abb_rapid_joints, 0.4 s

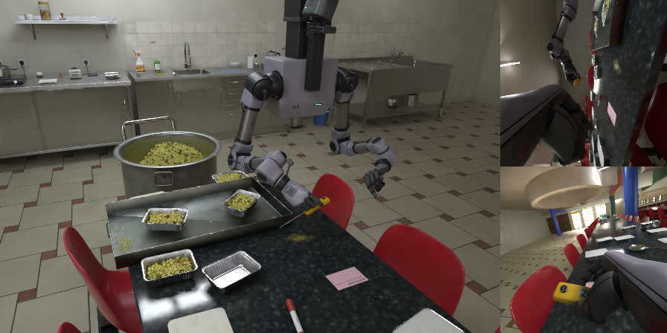R joints -11 13 127 43 -59 28, 450 -171 956, 15 75 -65, 99 -11 11, 15, tips 17 24 125, 22 64 125, 5 45 63, -12 43 55, -28 41 50. L joints -12 9 126 67 -65 -108, 439 125 933, 77 -31 -56, 18 95 -27, 0, tips 21 -44 80, 20 -47 124, 5 -43 75, -11 -40 66, -27 -38 60. Torso joints 497. Base. Camera 1388 -878 1599, -83 38 -40, 41 91 1
T_ROB_R: MoveAbsJ [-10.8,12.5,126.8,43.1,-58.8,27.7], vmax, fine, tool0;
T_ROB_R: g_MoveTo 15.4;
T_ROB_R: Set_thumb [17.3,24.1,124.6];
T_ROB_R: Set_index [22.0,64.1,125.4];
T_ROB_R: Set_middle [5.0,45.0,62.5];
T_ROB_R: Set_ring [-11.8,42.9,55.2];
T_ROB_R: Set_little [-27.8,40.5,50.3];
T_ROB_L: MoveAbsJ [-12.0,9.3,125.7,66.6,-65.1,-108.1], vmax, fine, tool0;
T_ROB_L: g_MoveTo 0.0;
T_ROB_L: Set_thumb [20.9,-44.4,80.5];
T_ROB_L: Set_index [20.4,-47.1,124.2];
T_ROB_L: Set_middle [5.0,-43.3,74.7];
T_ROB_L: Set_ring [-11.3,-40.0,66.2];
T_ROB_L: Set_little [-27.1,-37.8,59.6];
Set_torso [497.0];
Set_base [0.0,0.0,0.0];

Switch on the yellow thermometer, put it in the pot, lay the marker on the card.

T_ROB_R: MoveAbsJ [-10.9,12.7,126.8,43.3,-58.7,27.8], vmax, fine, tool0;
T_ROB_R: g_MoveTo 0.8;
T_ROB_R: Set_thumb [21.3,59.1,111.6];
T_ROB_R: Set_index [20.0,31.4,109.4];
T_ROB_R: Set_ring [-11.6,42.1,55.7];
T_ROB_R: Set_little [-27.5,40.2,50.6];
T_ROB_L: MoveAbsJ [-12.0,9.2,125.8,66.6,-65.1,-108.1], vmax, fine, tool0;
T_ROB_L: Set_thumb [20.8,-44.5,80.5];
T_ROB_L: Set_index [20.4,-47.4,124.6];
T_ROB_L: Set_middle [5.0,-43.5,75.0];
T_ROB_L: Set_ring [-11.2,-40.0,66.2];
T_ROB_L: Set_little [-27.0,-38.0,60.2];
Set_base [-15.6,-8.4,-2.3];
